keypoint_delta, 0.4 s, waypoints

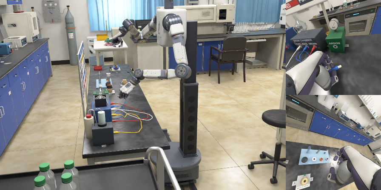R -233 391 2487, 0 100 0, -91 0 41, 12, tips 17 28 107, 18 66 108, 6 44 74, -10 40 66, -21 39 60. L -173 693 2012, -23 93 27, 75 0 66, 1, tips 18 -34 106, 19 -56 108, 7 -45 63, -10 -43 56, -22 -42 51. Base. Camera 725, -1 32 95, 100 3 0

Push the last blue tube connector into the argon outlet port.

R500500500t500500500i500500500m500500500r500500499l500500500 L503490512467501467487501464t502486493i503513492m500501501r500500500l501501500 B500500500
